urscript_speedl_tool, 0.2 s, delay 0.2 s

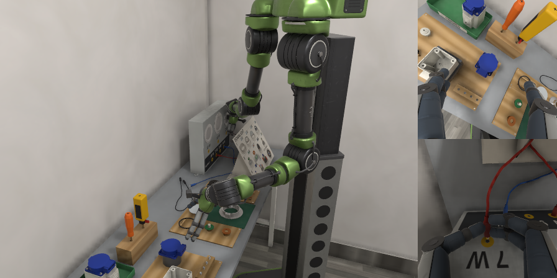R 140 800 2031, -11 99 4, -31 0 -95, 4, tips 0 -11 128, 12 10 130, -12 10 130. L -75 710 968, -53 84 13, -7 -19 98, 126, tips 0 75 145, 12 -74 147, -12 -74 147. Base. Camera 921, -1 38 93, 100 2 0

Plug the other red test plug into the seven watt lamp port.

speedl(in_tool([-0.012, -0.001, 0.010, 0.00, 0.00, 0.00]), a=5) # right
rq_move(255) # right
set_thumb([0.000, 0.000, 0.000]) # right
set_index([0.000, 0.000, 0.000]) # right
set_middle([0.000, 0.000, 0.000]) # right
speedl(in_tool([0.000, 0.000, 0.000, 0.00, 0.00, 0.00]), a=5) # left
rq_move(0) # left
set_thumb([0.000, 0.000, 0.000]) # left
set_index([0.000, 0.000, 0.000]) # left
set_middle([0.000, 0.000, 0.000]) # left
set_base([0.000, 0.000, 0.00])
